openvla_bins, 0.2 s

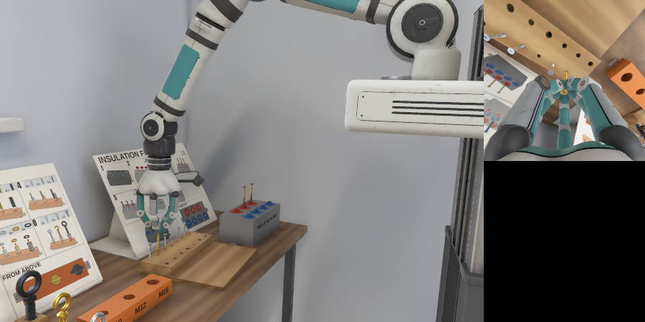R -208 166 1019, -4 99 15, -65 9 -75, 1, tips 0 -8 144, 7 -3 144, 5 7 144, -5 7 143, -8 -2 144. Base. Camera 432, 3 -99 -15

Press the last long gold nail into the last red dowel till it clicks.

128 111 125 128 128 128 0 128 129 127 126 129 126 126 126 126 129 126 127 131 129 126 128 128 128
